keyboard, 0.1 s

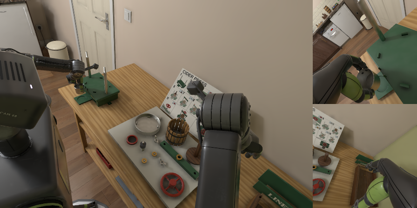R 221 392 267, 0 100 0, 90 0 43, 96, tips 15 -12 123, 21 106 124, 4 106 125, -13 107 122, -28 104 102. L -390 748 920, 0 100 -1, 60 -1 -80, 48, tips 15 -14 125, 24 -77 125, 6 -78 125, -10 -43 56, -22 -41 51. Base. Camera 856, 8 67 74, 99 -12 0

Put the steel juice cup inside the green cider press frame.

L> d1 f10 w1 x15
